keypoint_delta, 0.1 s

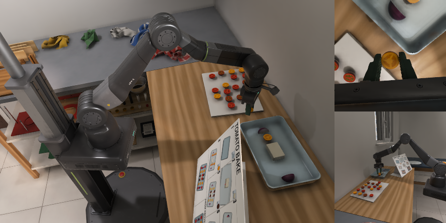R 256 842 803, 0 100 0, -53 0 -85, 32. Base. Camera 938, -9 71 70, 99 13 0

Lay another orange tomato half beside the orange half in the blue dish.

R503500452491500500508500501 B500500500
